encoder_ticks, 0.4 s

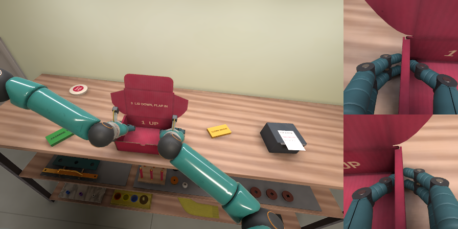R joints 72 52 -44 118 24 -79 150, 616 -122 30, 76 12 -64, 17 -99 1, 5, tips 0 -12 145, 12 11 146, -12 11 146. L joints 120 48 -99 116 -139 86 26, 584 93 29, 72 17 -67, 20 -98 -3, 8, tips 0 21 145, 12 -5 145, -12 -4 145. Torso joints 354. Base. Camera 169 -205 578, 70 15 -70, 26 -96 6
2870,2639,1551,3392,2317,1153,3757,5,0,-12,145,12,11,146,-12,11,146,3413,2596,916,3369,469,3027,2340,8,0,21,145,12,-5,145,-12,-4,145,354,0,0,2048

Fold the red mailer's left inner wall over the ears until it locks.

2849,2619,1531,3385,2234,1158,3782,0,0,-7,143,12,5,144,-12,6,144,3390,2557,889,3356,399,3073,2390,0,0,19,145,12,-1,144,-12,1,144,354,0,0,2048
